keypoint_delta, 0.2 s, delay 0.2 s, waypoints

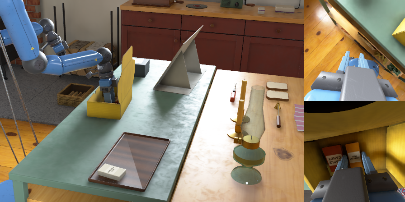R -171 789 1791, 13 99 -3, -17 0 -98, 46. L -412 701 2061, 41 90 13, 31 0 -95, 30. Base. Camera 819, 1 40 92, 100 -3 0

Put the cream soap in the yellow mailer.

R493429472505500521497500476 L500500499501500501501500501 B500500501
